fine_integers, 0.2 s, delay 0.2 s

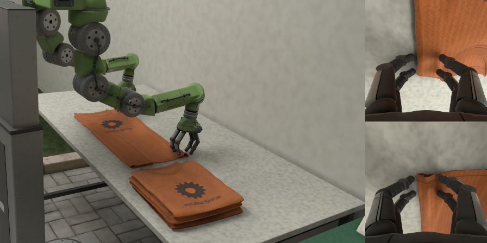R 512 -238 26, -14 1 -99, -98 10 14, 47, tips 19 -31 147, 18 31 147, -18 31 147, -18 -31 147. L 579 351 29, -14 2 -99, -98 11 14, 48, tips 19 33 147, 18 -31 147, -18 -31 147, -18 31 147. Base. Camera -629 -1525 775, 62 71 -34, 77 -63 8
51209,-23807,2563,20368,-22519,-1576,4657,1869,-3115,14652,1842,3142,14655,-1842,3111,14655,-1842,-3140,14674,57934,35101,2856,20331,-22647,-1694,4844,1856,3319,14689,1842,-3125,14672,-1842,-3119,14690,-1842,3140,14688,0,0,0

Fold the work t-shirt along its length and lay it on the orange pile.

52638,-23900,2871,20896,-23097,-503,6066,1868,-3815,14652,1842,3842,14655,-1842,3820,14716,-1842,-3840,14674,59276,34965,3052,20823,-23202,-492,6055,1856,3818,14689,1842,-3826,14672,-1842,-3819,14690,-1842,3840,14687,-3,-1,0
